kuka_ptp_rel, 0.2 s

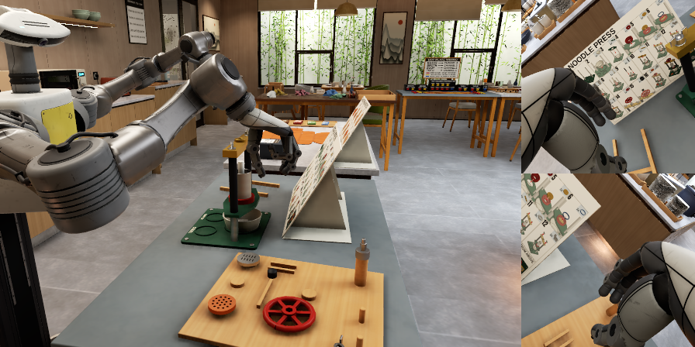R joints 65 69 -44 124 63 -83 59, 639 -240 256, 6 1 -100, 99 14 6, 35, tips 14 25 134, 26 77 135, 7 77 135, -11 43 72. L joints 76 89 -46 106 -83 74 -160, 553 303 333, 0 0 -100, -94 34 0, 49, tips 13 -18 134, 25 -83 136, 7 -84 135, -11 -43 71. Torso joints 595. Base. Camera 508 -1041 492, 12 95 -29, 99 -13 -1

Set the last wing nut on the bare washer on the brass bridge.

R: PTP_REL {A1 -2.77, A2 1.35, A3 -0.87, A4 -0.70, A5 -3.94, A6 -1.33, A7 5.07}
L: GRIP(48.4)
